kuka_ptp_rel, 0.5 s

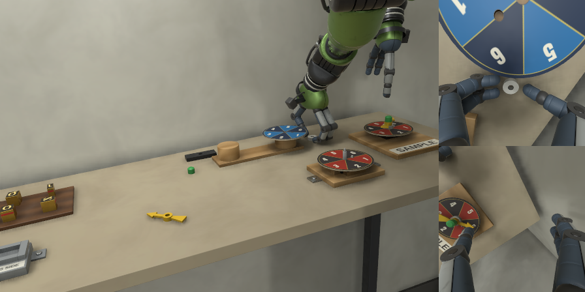R joints -1 28 63 17 -115 27, 622 -187 124, 22 0 -98, 89 -40 20, 126, tips 0 -75 146, 12 74 147, -12 74 147. L joints -25 26 44 -37 -41 -120, 614 21 0, 2 0 -100, 98 21 2, 33, tips 0 25 129, 12 -25 130, -12 -25 130. Torso joints 805. Camera -224 502 352, 90 -25 -35, -30 -95 -9

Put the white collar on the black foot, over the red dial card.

R: PTP_REL {A1 0.00, A2 -0.03, A3 0.09, A4 0.01, A5 -0.05, A6 0.02}
L: PTP_REL {A1 -0.01, A2 -0.06, A3 0.13, A4 0.04, A5 -0.05, A6 -0.05}
L: GRIP(22.0)
L: SET_thumb({thumb_x 0.0, thumb_y -6.6, thumb_z -0.9})
L: SET_index({index_x 0.0, index_y 6.5, index_z 0.5})
L: SET_middle({middle_x 0.0, middle_y 6.4, middle_z 0.5})
